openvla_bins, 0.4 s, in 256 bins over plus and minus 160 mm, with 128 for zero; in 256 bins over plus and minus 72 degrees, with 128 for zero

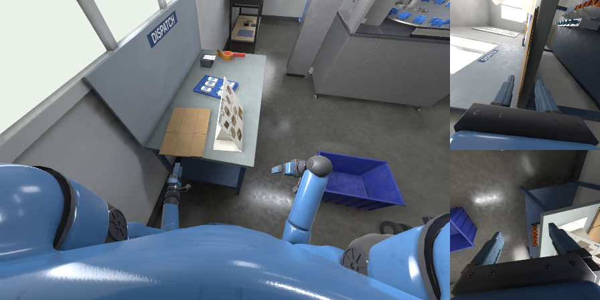R 287 110 731, -17 24 96, -97 -20 -12, 94. L -289 104 937, 3 -85 52, 0 52 85, 44. Base. Camera 848, 0 -53 -85

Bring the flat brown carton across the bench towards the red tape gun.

128 128 128 128 128 128 255 128 117 135 128 128 129 81 128 128 128
